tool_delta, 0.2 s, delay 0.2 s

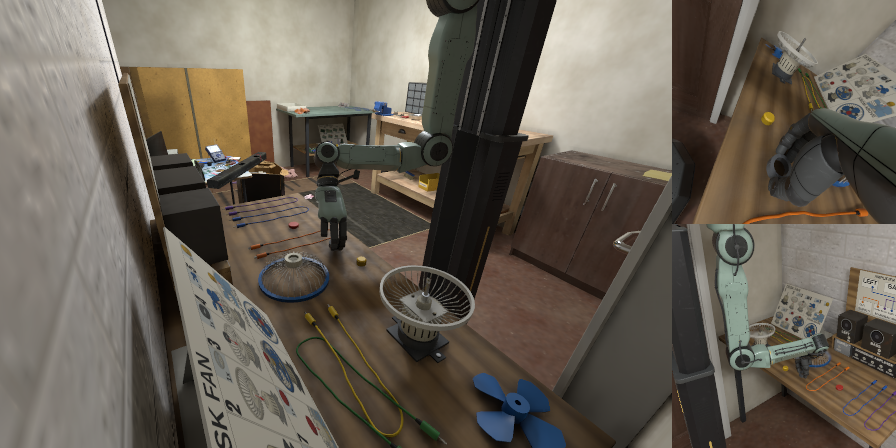R 11 473 804, 0 100 0, 14 0 -99, 35, tips 20 28 148, 31 83 150, 8 82 150, -14 50 70. Camera 1301, 1 46 89, 100 -3 0

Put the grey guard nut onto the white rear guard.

R515546454492485488485t501512498i499495499m500495498r500501498
